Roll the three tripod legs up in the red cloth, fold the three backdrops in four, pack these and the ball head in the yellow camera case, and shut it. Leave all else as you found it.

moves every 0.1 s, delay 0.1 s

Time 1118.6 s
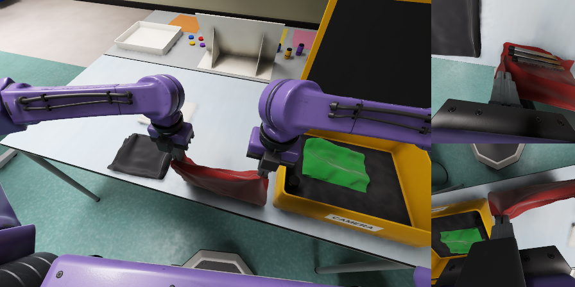C554 R533607304501600500404501529002e614558282 L478617321500600500595500470002e398555296 E506554

R501483503500499500500 L502483504500499500500e502495500
R501482503 L501482503e503495500
R500483502500499500500 L500482502500499500500
R500485501 L500483501500499500500
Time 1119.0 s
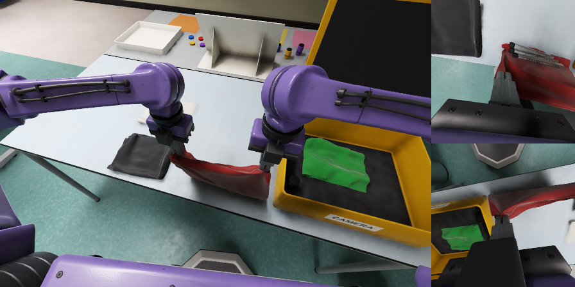C554 R533602305501600500404501528002e613556282 L478612323501600500596499471002e398553296 E506554

R500488500500499500500 L500487500
R500491500 L500491500
hold
hold
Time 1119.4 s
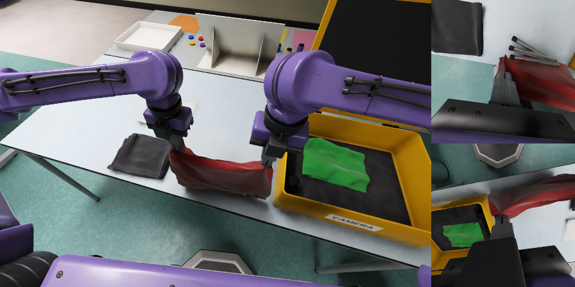C554 R533598306501600500404501527002e613553281 L478607323501600500596499472002e399551295 E506554

hold
hold
hold
hold
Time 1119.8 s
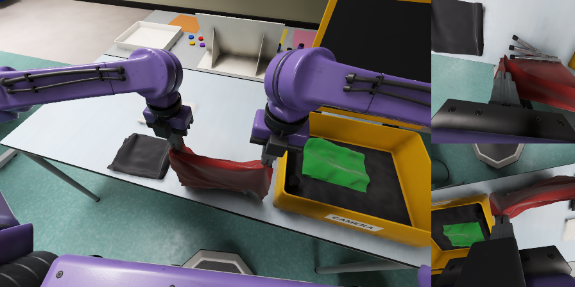C554 R533597306501600500404501527002e613553281 L478606323501600500596499472002e399551295 E506554

hold
hold
hold
hold
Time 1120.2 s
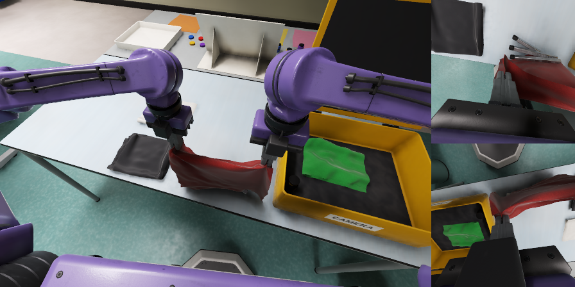C554 R533597306501600500404501527002e613553281 L478606323501600500596499472002e399551295 E506554

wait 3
R500499500 L500499500
R500497500 L500497500
R501495501 L501495501
R501492502e500500500 L501492501
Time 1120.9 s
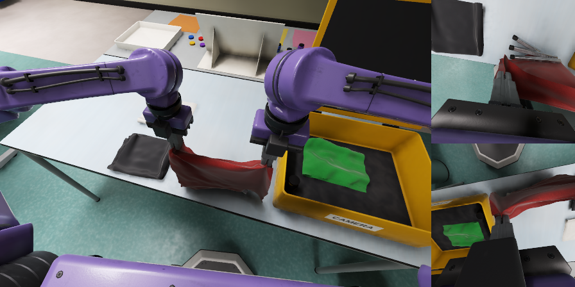C554 R533597306501600500404501527002e613553281 L478606323501600500596499472002e399551295 E506554

R501490502 L501490502500499500500
R501488503 L501488502
R500487503 L500488502
R501486503 L500487502500500501500
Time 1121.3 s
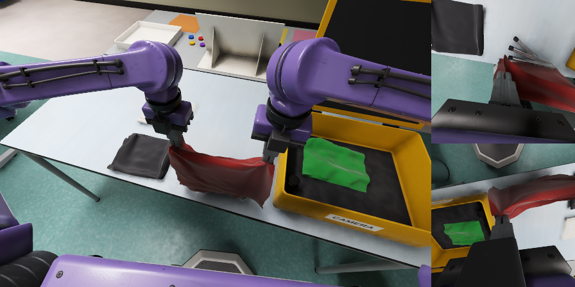C554 R534594306501600500404501527002e612552281 L479603324501600500596499472002e399549295 E506554

R501486502 L500487502
R501486503500500501500 L501487502
R501486503 L501487502
R501487503 L501488502
